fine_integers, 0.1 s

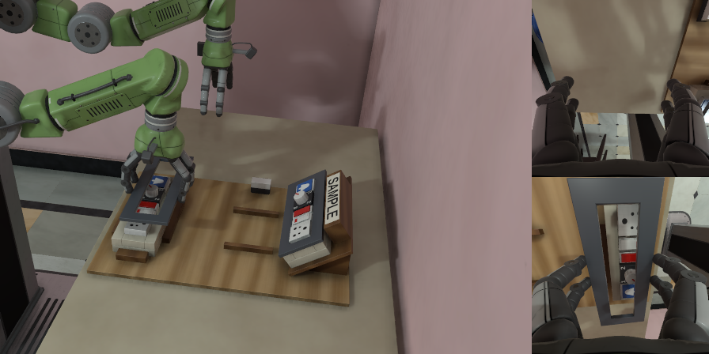R 394 -115 102, -7 1 -100, -100 0 7, 90, tips 18 -53 147, 18 53 147, -18 54 147, -18 -52 146. L 454 219 150, 0 0 -100, 0 -100 0, 126, tips 18 74 147, 18 -74 147, -18 -74 147, -18 74 147. Base. Camera 677 -1062 805, -6 82 -56, 99 11 6
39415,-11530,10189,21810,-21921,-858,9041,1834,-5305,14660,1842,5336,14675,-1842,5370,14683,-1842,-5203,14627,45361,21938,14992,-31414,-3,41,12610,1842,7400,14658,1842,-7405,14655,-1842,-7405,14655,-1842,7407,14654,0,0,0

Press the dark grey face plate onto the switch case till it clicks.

37427,-12057,8352,21540,-21644,-1295,7583,1834,-4991,14674,1842,4457,14702,-1842,4462,14711,-1842,-4138,14657,45427,21967,14960,-31410,1,23,12610,1842,7401,14657,1842,-7409,14653,-1842,-7409,14653,-1842,7408,14653,6,-12,-2
